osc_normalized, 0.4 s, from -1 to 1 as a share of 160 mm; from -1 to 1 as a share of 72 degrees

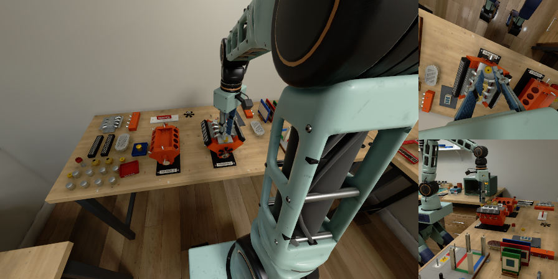R 436 -10 978, -1 0 -100, -61 79 1, 27. Base. Camera 0 123 1392, 70 -11 -71, -15 -99 0

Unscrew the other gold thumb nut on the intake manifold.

[-0.003, -0.001, -0.115, -0.007, 0.002, -0.171, 0.83, 0.000, 0.000, 0.000]
